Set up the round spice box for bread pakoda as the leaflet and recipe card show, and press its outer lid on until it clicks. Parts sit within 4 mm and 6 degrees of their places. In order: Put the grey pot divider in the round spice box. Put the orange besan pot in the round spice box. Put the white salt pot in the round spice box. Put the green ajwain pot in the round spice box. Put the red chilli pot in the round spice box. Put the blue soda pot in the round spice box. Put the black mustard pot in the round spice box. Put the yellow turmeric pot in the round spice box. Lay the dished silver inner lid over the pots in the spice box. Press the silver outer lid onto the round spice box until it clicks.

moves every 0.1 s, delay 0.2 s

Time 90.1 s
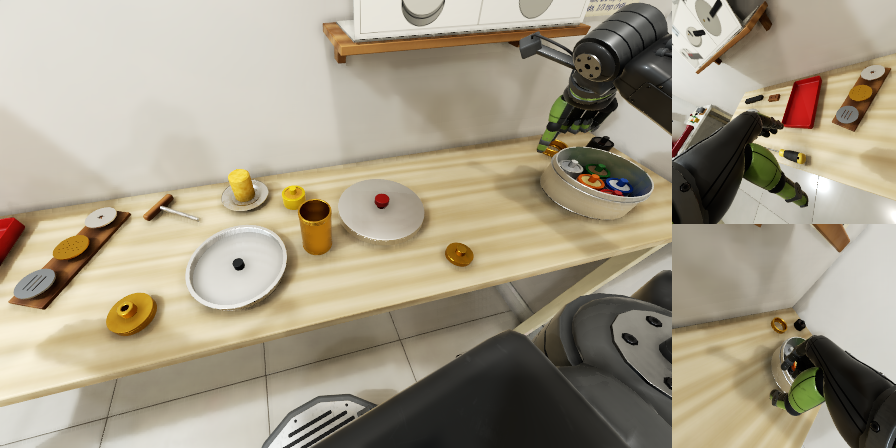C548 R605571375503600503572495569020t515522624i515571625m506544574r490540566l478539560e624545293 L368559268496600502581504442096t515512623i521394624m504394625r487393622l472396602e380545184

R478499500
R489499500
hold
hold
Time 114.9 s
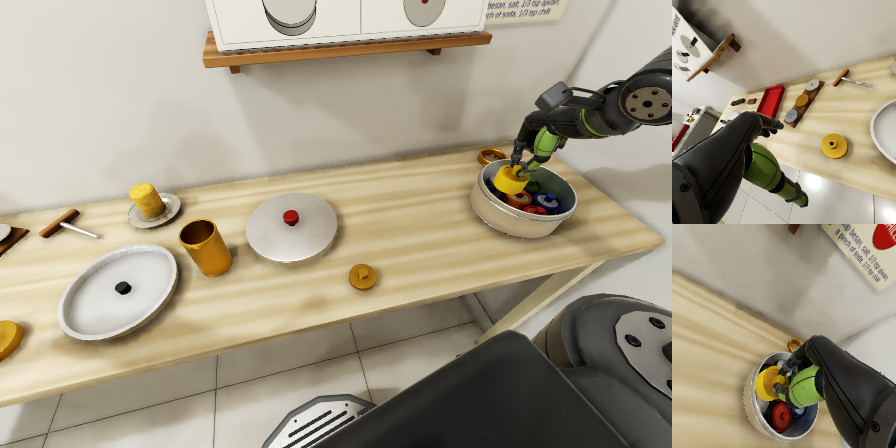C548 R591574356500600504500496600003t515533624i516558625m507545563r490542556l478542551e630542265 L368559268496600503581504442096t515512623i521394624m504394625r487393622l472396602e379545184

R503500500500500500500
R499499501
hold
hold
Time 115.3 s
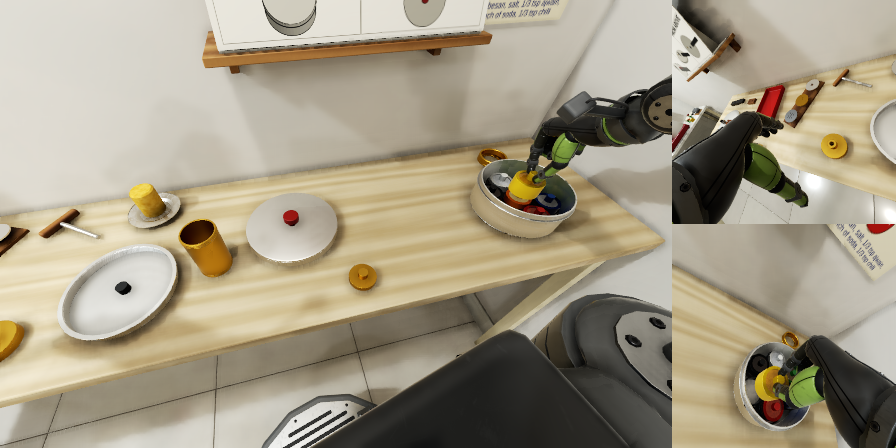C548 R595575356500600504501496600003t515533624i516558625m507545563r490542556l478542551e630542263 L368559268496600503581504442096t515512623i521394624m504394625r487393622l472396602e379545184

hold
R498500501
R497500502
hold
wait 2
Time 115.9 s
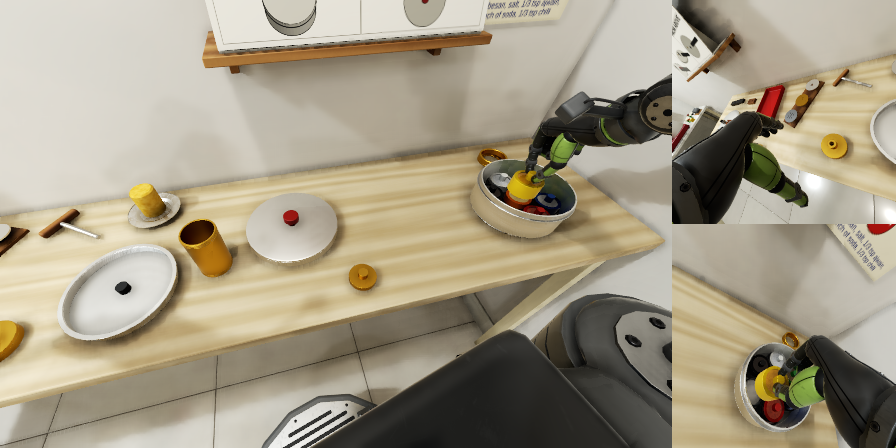C548 R594575356500600504501496600003t515533624i516558625m507545563r490542556l478542551e630542264 L368559268496600503581504442096t515512623i521394624m504394625r487393622l472396602e379545184

R500504500
R500509499
R500516499
R499521500e500505498
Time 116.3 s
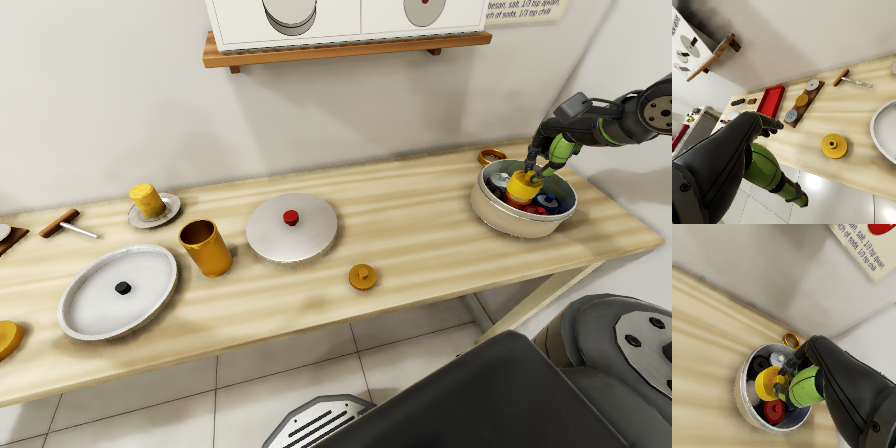C548 R594576356500600504501496600003t515533624i516558625m507545563r490542556l478542551e630542263 L368559268496600503581504442096t515512623i521394624m504394625r487393622l472396602e380545184

R499524501e500505499
R499523502
R500519501
R500513500
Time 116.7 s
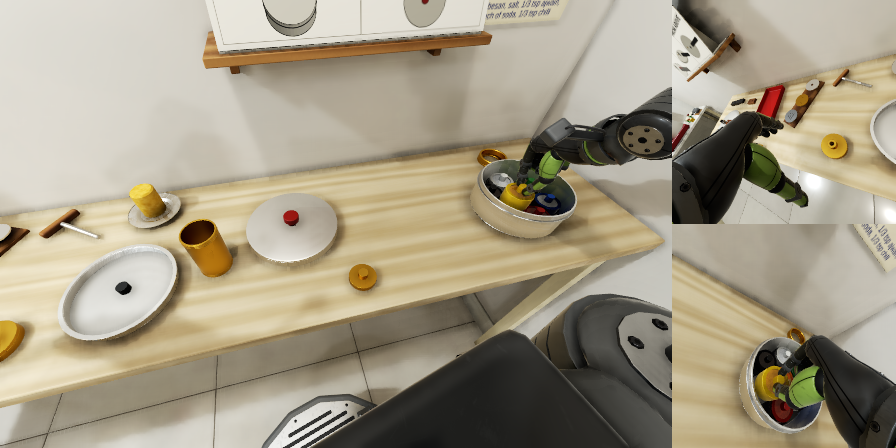C548 R594586356500600504501496600003t515533624i516558625m507545563r490542556l478542551e630543262 L368559268496600503581504442096t515512623i521394624m504394625r487393622l472396602e379545184

R500510500
R500509500
R499509501
R499508501
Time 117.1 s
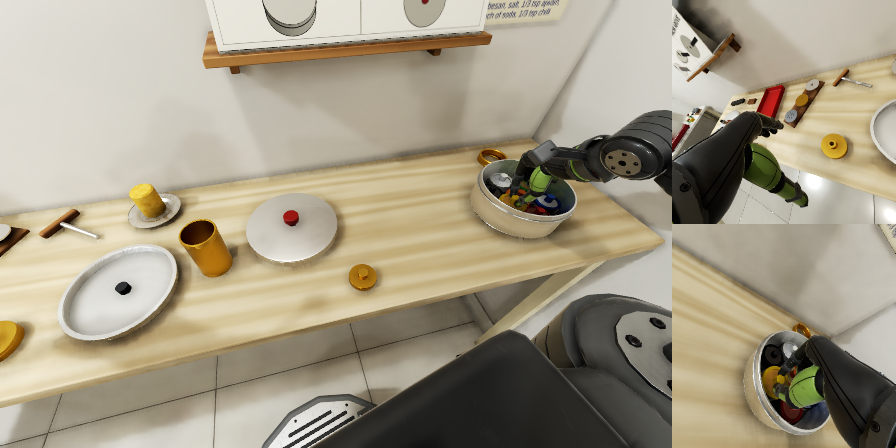C548 R594592356500600504501496600003t515533624i516558625m507545563r490542556l478542551e630543262 L368559268496600503581504442096t515512623i521394624m504394625r487393622l472396602e380545184

R499508501
R500506500t501511497i502490497r500501500
R500503501t500504499i500497499
Rt500499500i500501500r500499500
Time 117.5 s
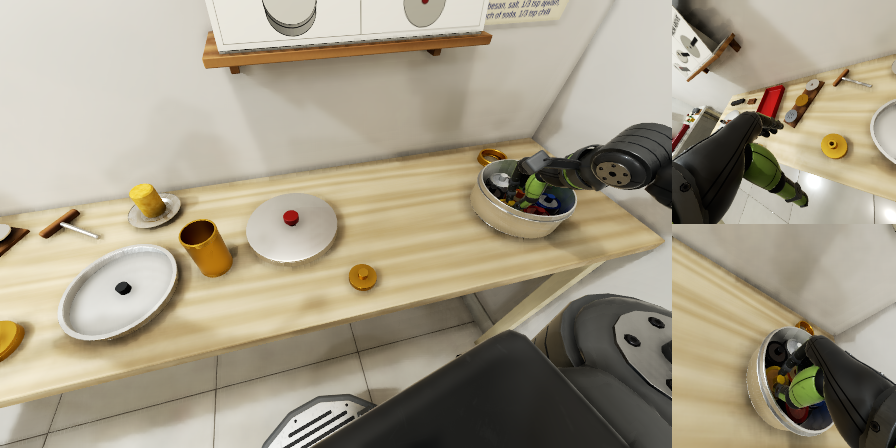C548 R594595356500600504501496600003t515533624i516558625m507545563r490542556l478542551e630543262 L368559268496600503581504442096t515512623i521394624m504394625r487393622l472396602e380545184

R499500501t500497500i499503500r500499500
Rt500496500i499504500
hold
Rt500499500i499503500m500500502r500500502l500499501
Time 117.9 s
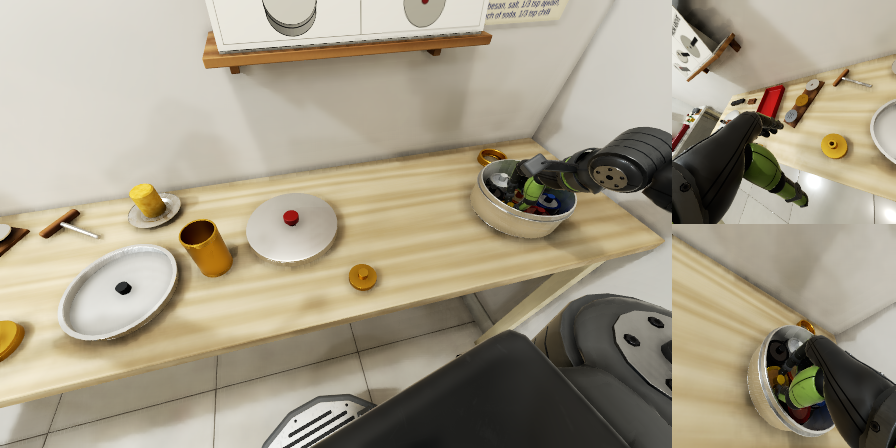C548 R594596356500600504501496600006t515531624i516560626m507545563r490542556l478542551e630543262 L368559268496600503581504442096t515512623i521394624m504394625r487393622l472396602e380545184

Ri500502500m500498504r500501504l500498504
Rm499499507r500499505l500499503
Rm499499504l501499505
Rm500500503r500497504
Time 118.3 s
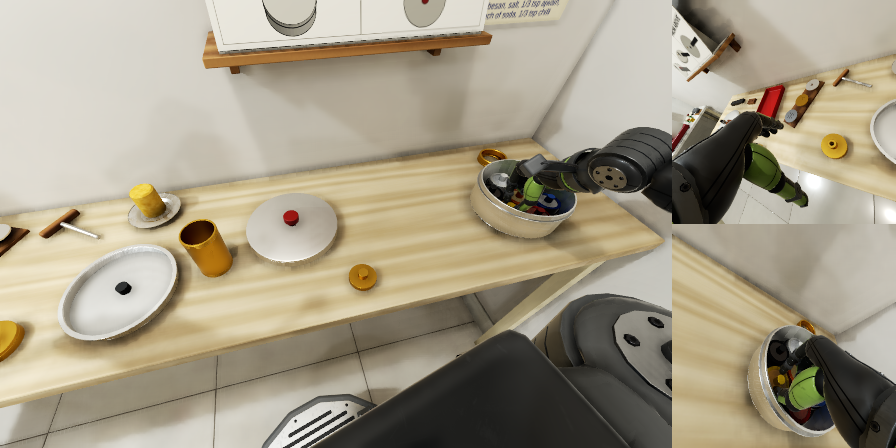C548 R594596356500600504501496600010t515529624i515564626m507544565r490542558l478541552e630543262 L368559268496600503581504442096t515512623i521394624m504394625r487393622l472396602e380545184

Rm500500502r500498503
Rr500499503l500500502
R500498500m500500502l500500502
R500491500m500500502
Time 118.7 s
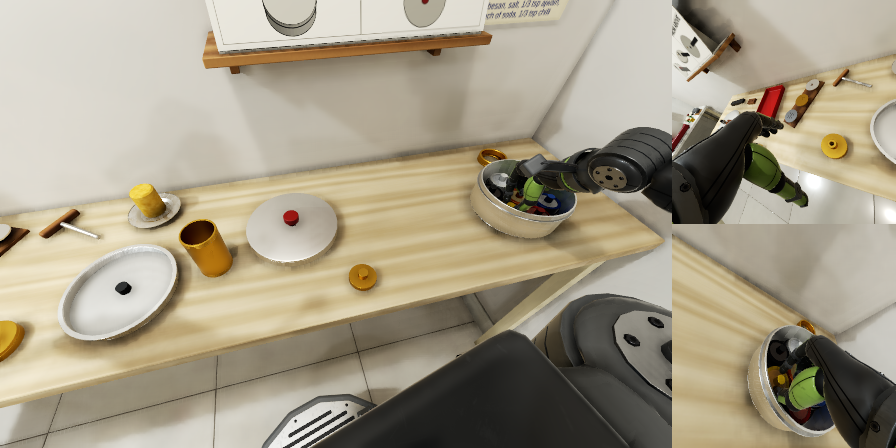C548 R594596356500600504501496600009t515529624i515564626m506543570r490539563l479540557e630543262 L368559268496600503581504442096t515512623i521394624m504394625r487393622l472396602e380545184

R499481500m500500502r500501501
R498469501m500500502r500501501
R496461502m500500502r500501501l501499501e500502506
R483459504500498500500
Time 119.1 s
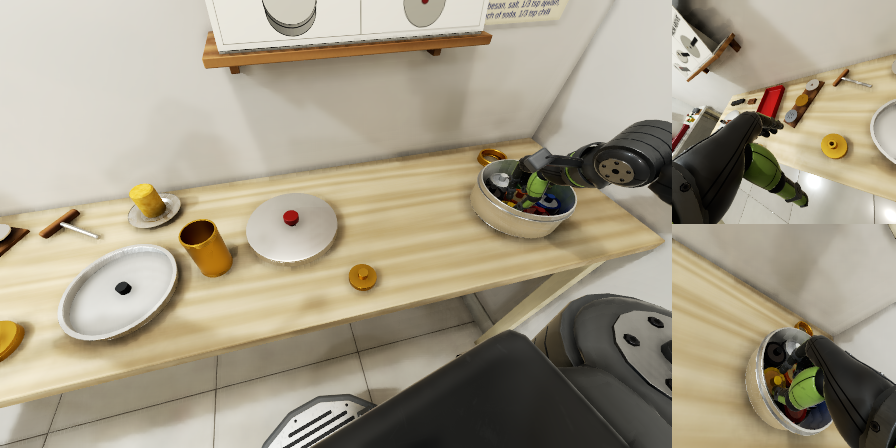C548 R594591356500600504501496600009t515529624i515564626m506543572r490539565l478540559e630542262 L368559268496600503581504442096t515512623i521394624m504394625r487393622l472396602e379545184

R467462507500496500500r500500501
R454471508499494500500
R448479508499493500500t500494500i499505500
R445485507500493500500t500492500i499508500
